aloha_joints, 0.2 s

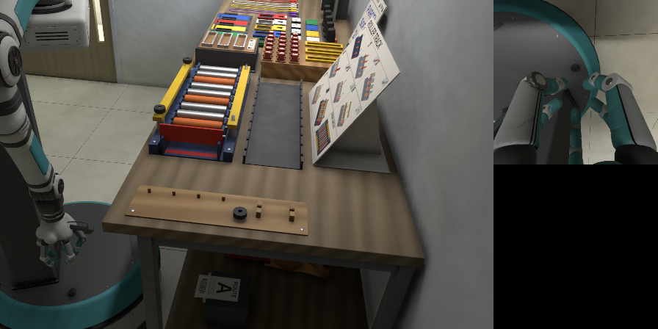R joints 102 103 99 -1 -22 66, 14 -217 438, 0 0 -100, -98 -21 0, 46, tips 0 -31 146, 29 -10 147, 18 25 146, -18 25 146, -29 -10 147. Torso joints 728. Base. Camera 221 -1242 1425, 26 78 -56, 96 -27 6
[1.782, 1.794, 1.731, -0.010, -0.386, 1.160, 0.29, 0.000, -0.031, 0.146, 0.029, -0.010, 0.147, 0.018, 0.025, 0.146, -0.018, 0.025, 0.146, -0.029, -0.010, 0.147, 0.728, 0.000, 0.000, 0.000]

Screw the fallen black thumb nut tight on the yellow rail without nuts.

[1.783, 1.782, 1.745, -0.010, -0.388, 1.159, 0.29, 0.000, -0.031, 0.146, 0.029, -0.010, 0.147, 0.018, 0.025, 0.146, -0.018, 0.025, 0.146, -0.029, -0.010, 0.146, 0.713, 0.000, 0.000, 0.000]
